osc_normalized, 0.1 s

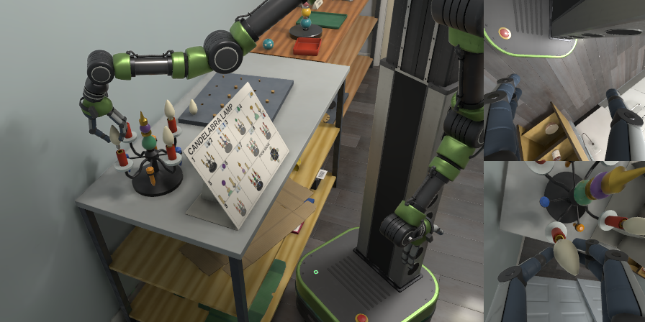R 725 -439 1039, -19 10 -98, -84 50 21, 26, tips 0 -23 144, 12 21 146, -12 20 147. L 20 222 665, -39 0 -92, -92 0 39, 126, tips 0 75 145, 12 -74 147, -12 -74 147. Base. Camera 943 753 1810, -38 -69 -62, -84 53 -7

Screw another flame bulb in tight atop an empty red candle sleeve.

[-0.001, -0.001, -0.023, 0.000, 0.000, 0.000, 0.82, 0.000, 0.000, 0.000, 0.000, 0.000, 0.000, 0.000, 0.000, 0.000, 0.000, 0.000, 0.000, 0.000, 0.000, 0.000, -1.00, 0.000, 0.000, 0.000, 0.000, 0.000, 0.000, 0.000, 0.000, 0.000, 0.000, 0.000, 0.000]
